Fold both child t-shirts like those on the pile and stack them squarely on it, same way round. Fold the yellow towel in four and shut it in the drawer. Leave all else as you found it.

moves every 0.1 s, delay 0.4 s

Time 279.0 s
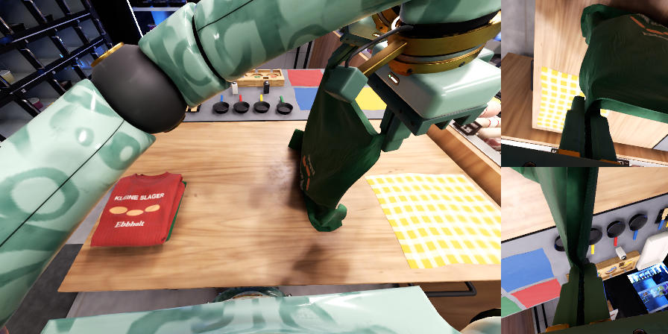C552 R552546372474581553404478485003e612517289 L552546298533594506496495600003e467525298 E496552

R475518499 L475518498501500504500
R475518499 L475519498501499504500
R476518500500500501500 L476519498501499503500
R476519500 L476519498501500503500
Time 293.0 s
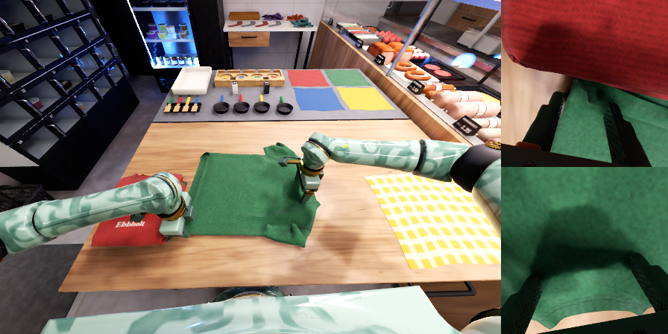C552 R545636330500600500500500600091e605558296 L450635297500600500500500600042e383574267 E496552

hold
hold
L499502499499500500503
hold
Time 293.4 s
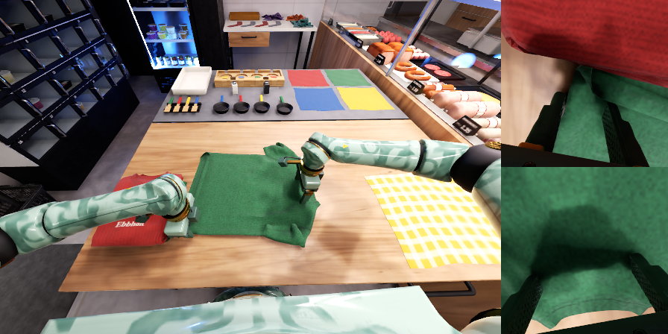C552 R545636330500600500500500600091e605558296 L452636297500600501500499600040e385576268 E496552

hold
hold
hold
hold
R499501500
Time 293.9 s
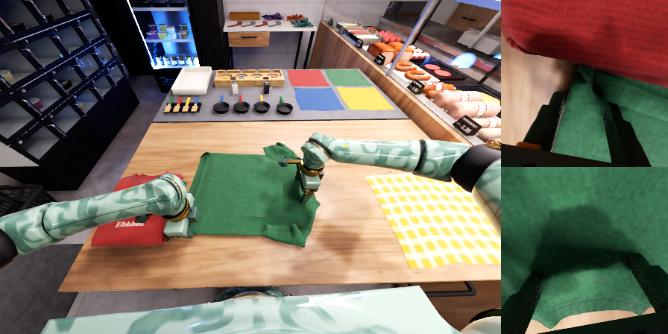C552 R545636330500600500500500600091e605558296 L452636297500600500500500600042e385576268 E496552

R499502500
R500502500
R500502500
R500502500 L500501499499500501494
R500503500
hold
R500502500500500500497 L500502499
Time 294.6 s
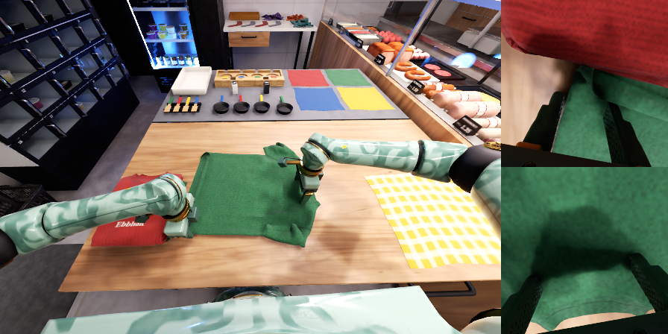C552 R545637330500600500500500600091e605559296 L452636297500600500500500600042e385576268 E496552

R500502500500500500490
R500502500500500500505
R501502500500500500509
hold
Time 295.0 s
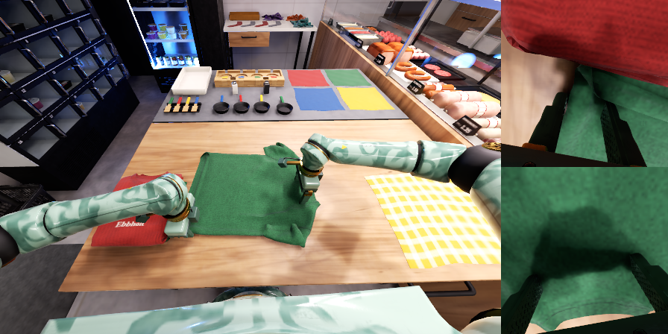C552 R545637330500600500500500600091e604559296 L452636297499600500500500600036e386576268 E496552

hold
hold
hold
hold
